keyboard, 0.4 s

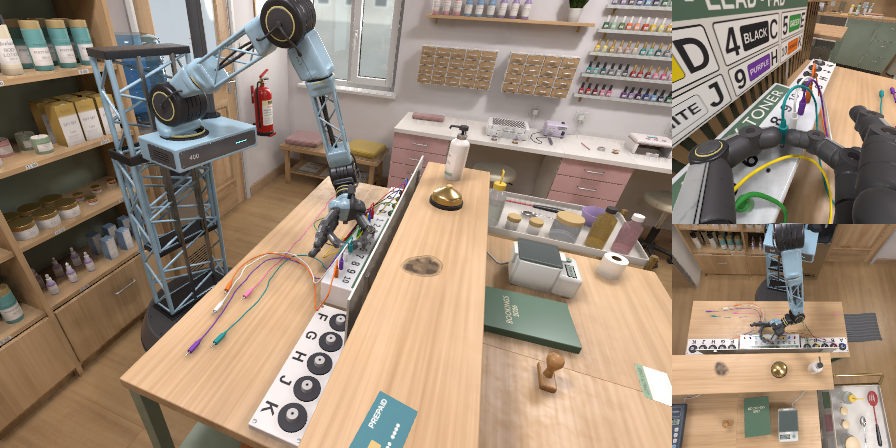R 65 583 827, 7 41 -91, -100 1 -8, 4, tips 0 -15 159, 30 94 176, 0 12 160, -30 107 171. Camera 682, 2 52 85, 100 -4 0

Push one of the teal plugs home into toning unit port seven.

> f1 w4 x4
